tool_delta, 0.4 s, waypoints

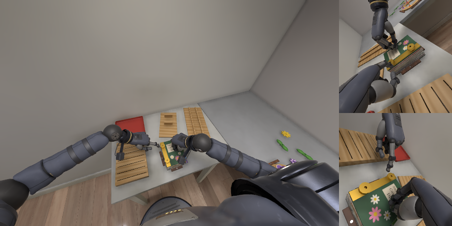R 41 604 281, -1 100 1, -72 -1 69, 0, tips 16 43 124, 23 50 125, 7 48 124, -10 43 56, -22 42 51. L -137 605 281, 0 100 0, -95 0 -32, 0, tips 33 -78 95, 29 -123 112, 6 -40 64, -10 -38 58, -22 -37 54. Base. Camera 671, 0 74 68, 100 0 0

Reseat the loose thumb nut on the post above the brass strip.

R498498505501500500500t501512496i499494498m499495497r500500500l500500500 L505500501500500500500t500500500i500511508m500500500r500500501l500500500
